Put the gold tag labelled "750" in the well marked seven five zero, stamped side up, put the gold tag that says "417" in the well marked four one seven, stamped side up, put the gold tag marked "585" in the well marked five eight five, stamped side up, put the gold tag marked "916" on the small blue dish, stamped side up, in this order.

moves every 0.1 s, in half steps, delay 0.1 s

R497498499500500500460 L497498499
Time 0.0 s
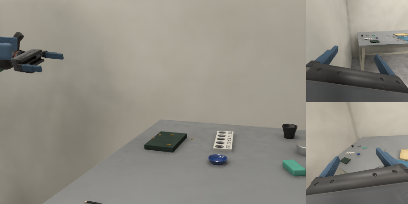C512 R450503378595512530530505405110e281541376 L413524551591507460459526413110e244558556

R504502507498498501460
R514508519496498505460
R530518538495494510460
R542526554492492514460
R551534565490490515462
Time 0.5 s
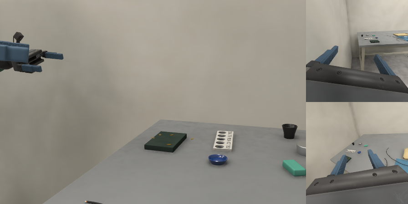C512 R455507385592519533533503406043e289544376 L412524551591507460459526412110e244558556

R558538572490490518500
R560540576489488521500
R561540577486488520500e601530490
R560540576486488520500e601526492
R560540576488488519500e607538533
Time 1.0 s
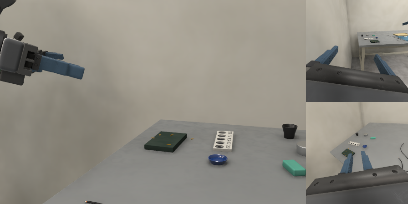C512 R471518405584537539542499409026e313553375 L413524551591507460459526412110e244558556

R560540576489488521500e616552591
R560540579487488522500e622558634
R558538580486488523500e618540609
R557540578484486524500e612524588
R555542572485486525500e611512566
